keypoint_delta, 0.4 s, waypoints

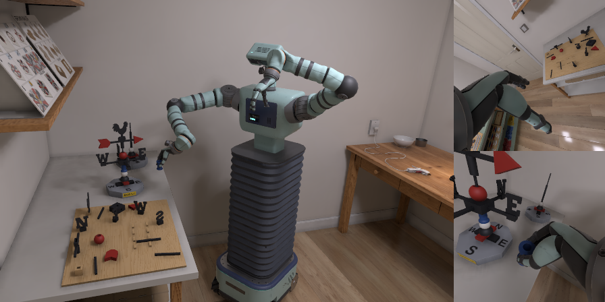R -308 669 1609, -47 85 -25, -46 0 89, 15, tips 13 22 104, 17 48 106, 3 50 105. L 140 304 1365, 0 100 0, 62 0 79, 81, tips 13 10 103, 18 -89 104, 3 -90 105. Base. Camera 807, 1 34 94, 100 -4 0

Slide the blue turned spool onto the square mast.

R501500499493500513506499487t502515496i499490497m500497498 L501501498500499500500499500 B479487500
